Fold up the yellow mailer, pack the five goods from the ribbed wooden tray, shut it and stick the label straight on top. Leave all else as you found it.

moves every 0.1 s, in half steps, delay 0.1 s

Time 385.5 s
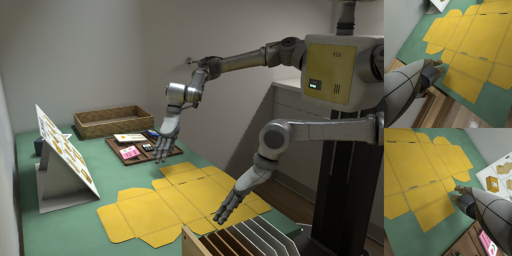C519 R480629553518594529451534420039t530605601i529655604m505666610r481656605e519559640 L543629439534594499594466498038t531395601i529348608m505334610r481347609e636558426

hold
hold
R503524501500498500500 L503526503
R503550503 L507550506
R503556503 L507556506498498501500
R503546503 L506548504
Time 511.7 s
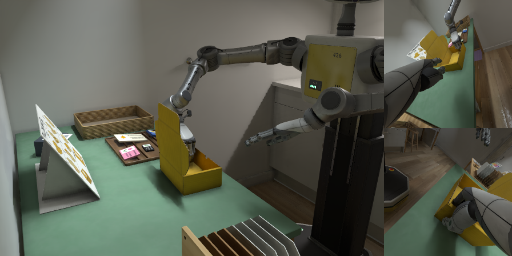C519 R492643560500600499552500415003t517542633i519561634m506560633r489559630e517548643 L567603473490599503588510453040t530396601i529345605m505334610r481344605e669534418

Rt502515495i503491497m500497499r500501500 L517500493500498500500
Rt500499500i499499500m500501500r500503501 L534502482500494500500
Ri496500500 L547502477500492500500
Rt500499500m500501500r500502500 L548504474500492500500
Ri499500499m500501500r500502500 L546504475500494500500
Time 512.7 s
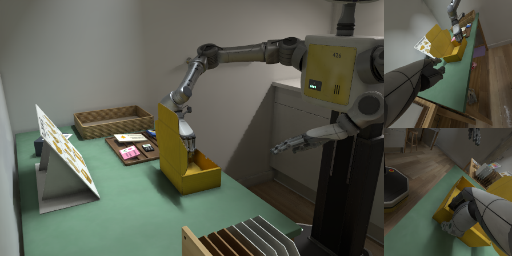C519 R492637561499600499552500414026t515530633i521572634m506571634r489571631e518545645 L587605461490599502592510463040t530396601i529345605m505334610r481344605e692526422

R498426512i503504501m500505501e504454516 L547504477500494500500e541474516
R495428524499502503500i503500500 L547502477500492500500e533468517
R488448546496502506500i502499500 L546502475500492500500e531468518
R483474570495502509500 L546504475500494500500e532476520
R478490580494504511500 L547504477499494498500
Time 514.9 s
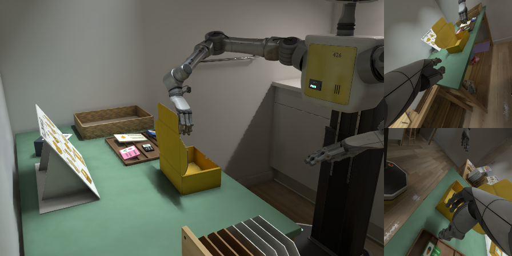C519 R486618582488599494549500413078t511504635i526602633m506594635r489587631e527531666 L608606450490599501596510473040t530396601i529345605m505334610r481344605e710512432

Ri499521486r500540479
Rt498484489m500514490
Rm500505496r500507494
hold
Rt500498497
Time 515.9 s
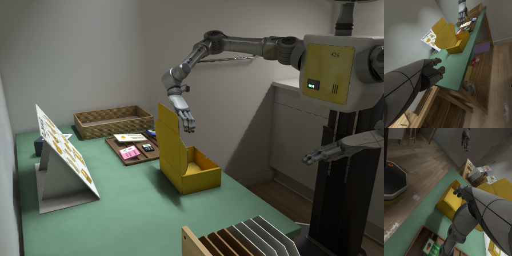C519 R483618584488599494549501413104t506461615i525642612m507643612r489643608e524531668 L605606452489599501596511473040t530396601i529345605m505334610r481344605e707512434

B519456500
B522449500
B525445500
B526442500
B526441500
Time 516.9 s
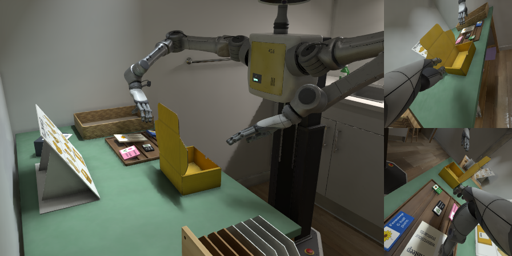C519 R432619623489599493549500413104t506461615i525642612m507643612r489643608e475531705 L553606490490600501596510473040t530396601i529345605m505334610r481344605e659512471

B512472500
B508482500
hold
hold
hold
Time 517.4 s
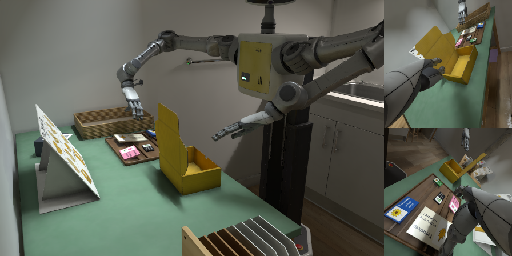C519 R422619629489599493549500413104t506461615i525642612m507643612r489643608e464531713 L544606497490600501596510473040t530396601i529345605m505334610r481344605e647512480

hold
hold
hold
hold
hold
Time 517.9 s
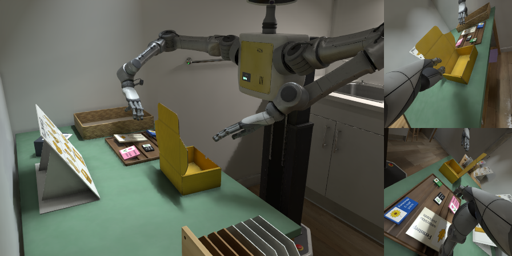C519 R423619629489599494549500413104t506461615i525642612m507643612r489643608e464531713 L544606497490599501596510473040t530396601i529345605m505334610r481344605e647512479

hold
R501514502t500502502i500496504m500496504r500497503
R499532503t501506504i500493507m500493507r500493507
R499540503t501508508i500490509m500490509r500490509
R498538501t501511509i500489509m500490509r500490509
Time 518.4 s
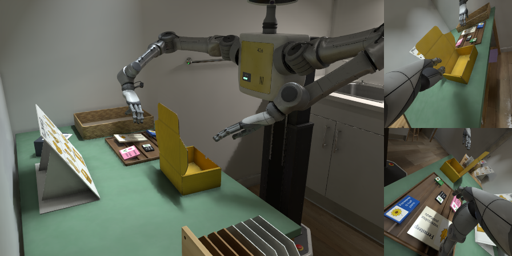C519 R423623629489599494549500413104t506465618i525637618m506637618r489638613e463533712 L545606497490599501596510473040t530396601i529345605m505334610r481344605e647512479

R501538502t501512507i500489508m500490508r500490509
R501538502t501512505i500489508m500490508r500490508
R499536503500502500500i500489507m500489507r500489507
R498534501i500489507m500489507r500489506e491518484
R501534502t500502500i500495503m500494503r500494503
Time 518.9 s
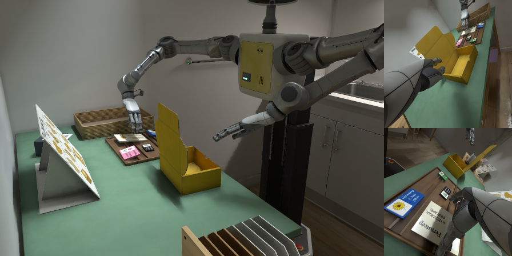C519 R422634629489599494548500412104t508482630i525619631m506620631r489621627e462540710 L545606497490599501596510473040t530396601i529345605m505334610r481344605e647512479

R501530502t500503501i500496502m500495502r500496503
R501526502t500505503r500497502
R503522501m500498501
R503518501t500503502m500501500
R503514501t500507502i500495502m500498501
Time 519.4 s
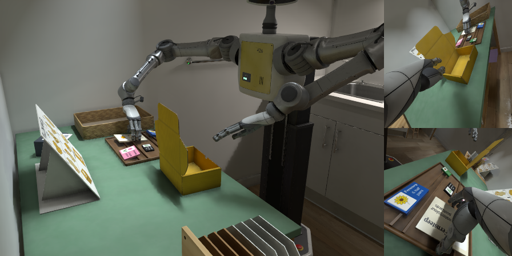C519 R422642629489599494548500412104t508487631i525614634m506614635r489614631e461544708 L545606497490599501596510473040t530396601i529345605m505334610r481344605e647512480

R501510502t500502500i500499500m500500501
R501508502t500500501
R503506501m500501500
Ri501503499
Rt500499500i501504499
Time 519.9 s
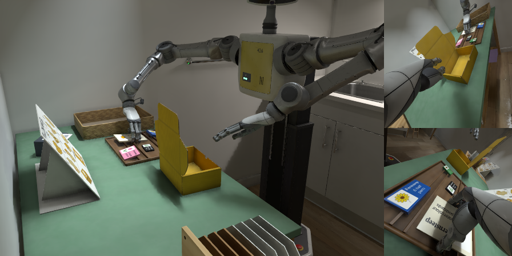C519 R422644629489599494548500412104t509490633i524610635m506614635r489614631e461546707 L545606497490599501596510473040t530396601i529345605m505334610r481344605e647512480

Rt500499500
Ri500503499
Rt500502501i500498501m500497500r500498500
R501498502t500499500i500494501m500494500r500495500
hold
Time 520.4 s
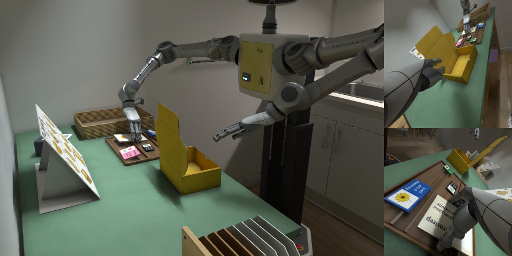C519 R422645629489599494548500412104t509491633i525613635m506612635r489612631e461547707 L545606497490599501596510473040t530396601i529345605m505334610r481344605e647512480

Rt500502500i499500500m500499500r500496500
Rt500512503i499498501m500499501r500498501
Rt500521504i499493502m500497501r500497501
Rt500522504i500489503m500495501
Rt500522503i500487503m500492500r500497501
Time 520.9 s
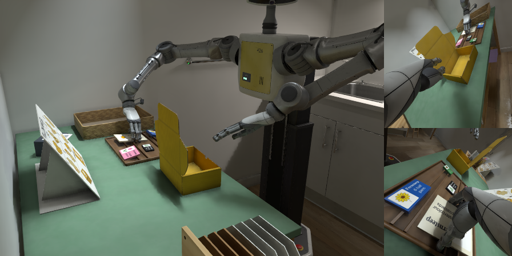C519 R422645629489599494548500412102t509493634i525611635m506611636r489611631e461546707 L545606497490599501596510473040t530396601i529345605m505334610r481344605e647512480

Rt500521503
Rt500521503i499488503
R501496502t500522503
R501478502t500522503
R504454500t500522503
R509428496500504500500t500522503e503450514
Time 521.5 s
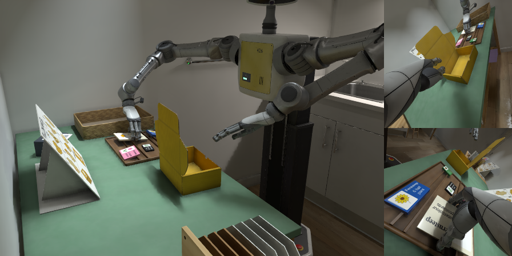C519 R422642629489599494548500412101t509493634i525611635m506610635r489611632e461546708 L545606497490599501596510473040t530396601i529345605m505334610r481344605e647512480

R520416490500510500500t500522503
R541436479497520499500t500522503
R560466472495530498500t500522503
R565484469495534498500t500522503
R565490469496534500500t500522503
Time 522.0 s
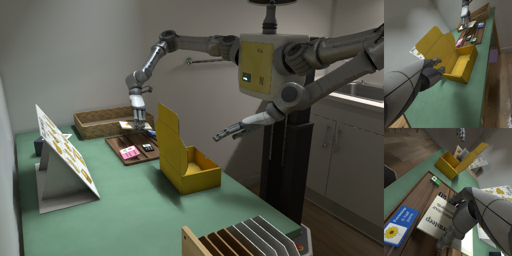C519 R432627624488599494531498405101t509493634i525611635m506610635r489611632e464532714 L545606497490599501596510473040t530396601i529345605m505334610r481344605e647512480

R562494471496530500500t500521503
R560494472493524499500t499521503e512526525
R556496473493524499500t499522503e517562532
R560498472495528498500t499522503
R567498469493532499500t499522503
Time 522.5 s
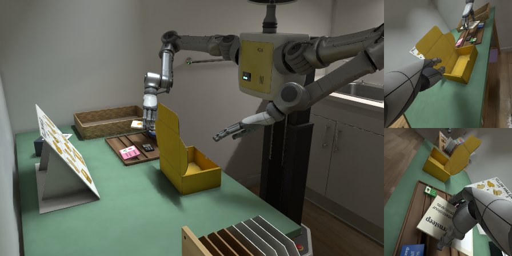C519 R448625616488599495505495400101t509493634i525611635m506610635r489611632e468534719 L545606497490599501596510473040t530396601i529345605m505334610r481344605e647512479

R568494466494536500500t499521503
R570494465494538500500t499521503
R570494465494536500500t499522503
R566494467494534500500t499522503
R550496475496526500500t499522503
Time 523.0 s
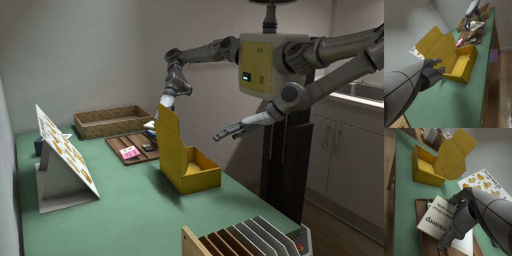C519 R467623607487599493471490405101t509493634i525611635m506610635r489611632e472558722 L545606497490599501596510473040t530396601i529345605m505334610r481344605e647512479

R533498485497516499500t499521503
R523500488500512500500t499521503e490522476
R522498489500510500500t499522503e483506474
R526498483497510499500t499522503e462470459
R527498482497510499500t499521503e433410435
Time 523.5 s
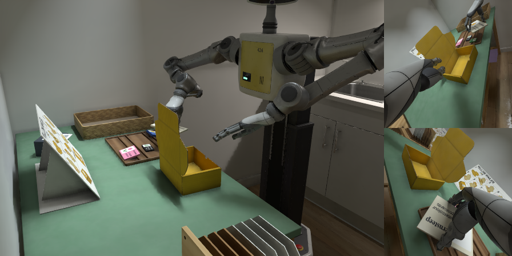C519 R475623602487599493457488411101t509493634i525611635m506610635r489610632e471569715 L545606497490599501596510473040t530396601i529345605m505334610r481344605e647512479

R523496488500510500500t499521503e421368411
R526496485499514498500t499522503e425362373
R533496476499518496500t499522503e433356329
R536496472500518496500t499521503e456346280
R534496461502520499500t499521503e489354248
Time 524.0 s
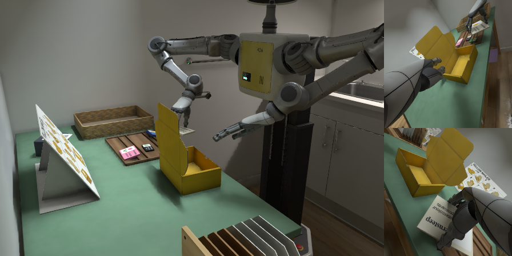C519 R483622596487599491445485418101t509493634i525611635m506610635r489611632e453539685 L545606497490599501596510473040t530396601i529345605m505334610r481344605e647512479

R535494436502526499500t499522503e518424277
R541494414500530500500t499522503e519516350
R542498407500528500500t499521503i500489503e517560394
R541500408497528499500t499521503e525554397
R542498406497526499500t499521503e538538392
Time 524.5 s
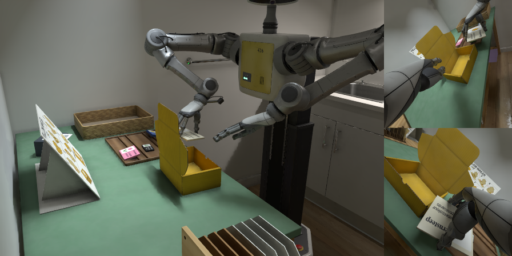C519 R493622575486599493426485434101t509493634i525611635m506610635r489610632e454528637 L545606496490599501596510473040t530396601i529345605m505334610r481344605e647512479

R544498400497526499500t499522503e542534395
R544498400496526500500t499522503e549532403
R535500404496524500500t499522503e551528413
R518498411497518499500t499522503e543522435
R499498418497512499500t499522503e530512458
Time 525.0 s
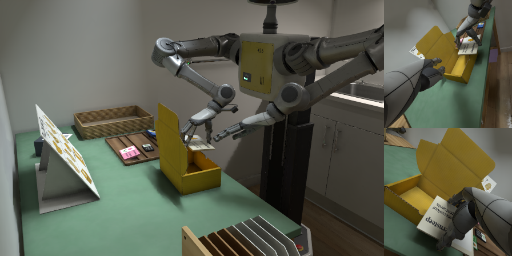C519 R503622548486599494412485454101t509493634i525611635m507610635r489610632e466537610 L545606496490599501596510473040t530396601i529345605m505334610r481344605e647512479

R482500428t499522503e521504472
R471500434t499522503i499489503e514500481
R467500435t499522503e513500484
R473500448t499522503e513502484
R488498475t499522503
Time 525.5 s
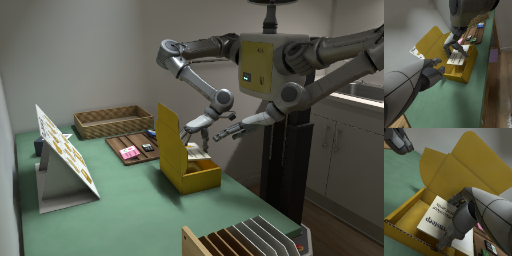C519 R497623528486599494410485458101t509493634i525611635m506610635r489610632e473539602 L545606496490599501596510473040t530396601i529345605m505334610r481344605e647512479

Rt499522503
Rt499522503
R500498504498500501500t499522503
Rt499522503
R501512502t499522503
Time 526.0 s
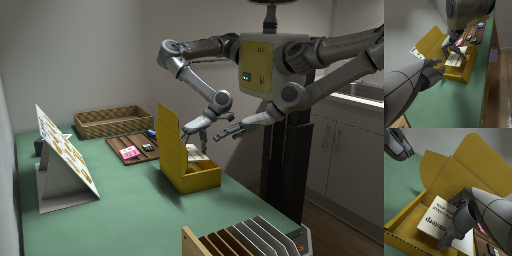C519 R496623526486599493411484458101t509493634i525611635m506610635r489610632e473539601 L545606497490599501596510473040t530396601i529345605m505334610r481344605e647512479

R501536504t499522503
R501556504t499522503
R500564504499500498500t499522503e510544494
R499562503502500495500t499522503
R498552501504498490500t499522503
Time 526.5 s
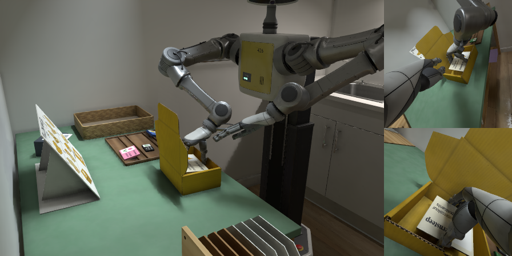C519 R496636526487599494410486458101t509493634i525611635m506610635r489610632e475547600 L545606496490599501596510473040t530396601i529345605m505334610r481344605e647512479

R498542501506498487500t499522503
R497534503506500487500t499522503
R499520503503500490500t499522503
R501506502t499522503
R501498502500500500500t499522503
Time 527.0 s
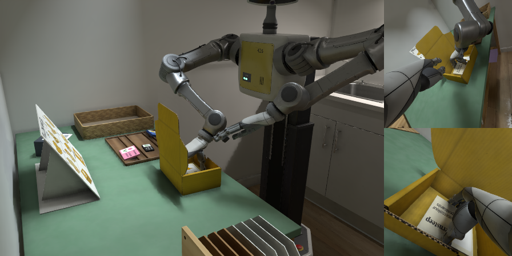C519 R496646526497600498410497457101t509493634i525611635m506610635r489610632e475554602 L545606496490599501596510473040t530396601i529345605m505334610r481344605e647512480

Rt499522503
Rt499522503
Rt499522503
Rt499522503
R499500503t499522503e504494494
Rt499522503e503496497
Rt499522503
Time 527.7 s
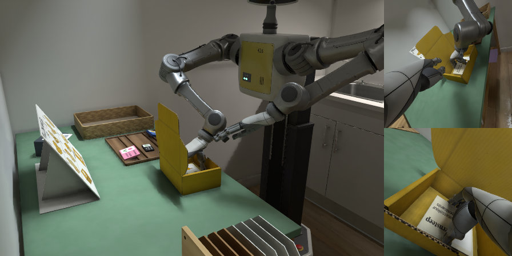C519 R496646526497600498410497457101t509493634i525611635m506610635r489610632e475553602 L545606496490599501596510473040t530396601i529345605m505334610r481344605e647512479

Rt499522503
Rt499522503
Rt499517503i499492502m500494501r500498500
Rt499506501i500497501m500498500r500499500
Rt500501500i500501500m500501500r500501500
Rt500501500
Rt500500501i500501499m500501500r500501500
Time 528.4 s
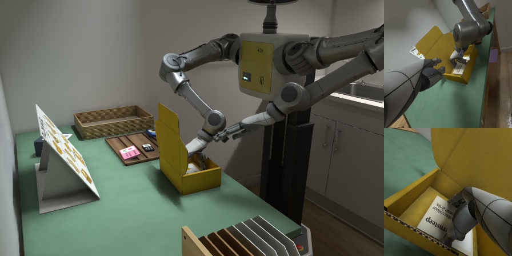C519 R496646526497600499410497457104t509491633i525611635m506611635r489611631e475553602 L545606496490599501596510473040t530396601i529345605m505334610r481344605e647512479

Rt500499500i500502499m500501500r500502500
Rm500501500
Ri500504498
Ri500505498
Ri500505497
R501496504i500505497
R501478504496500506500i501505496
R501454504493500514500i501506497
